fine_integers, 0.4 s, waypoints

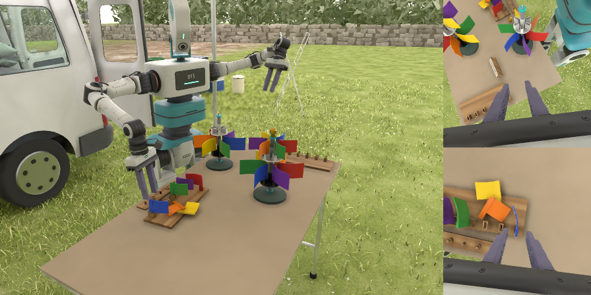R 491 -520 904, 14 5 -99, 35 -94 0, 42. L 399 341 1159, -2 -42 -91, -100 5 1, 38. Base. Camera 1439 -1085 1527, -65 66 -38, 71 70 -1
49111,-52016,90389,-30592,-5480,-2300,4247,39895,34074,115884,19292,-20192,4207,3757,0,0,0

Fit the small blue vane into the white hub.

49212,-51897,86609,-30671,-5355,-2167,1947,39908,34057,115883,19287,-20193,4206,3757,-19,0,-3
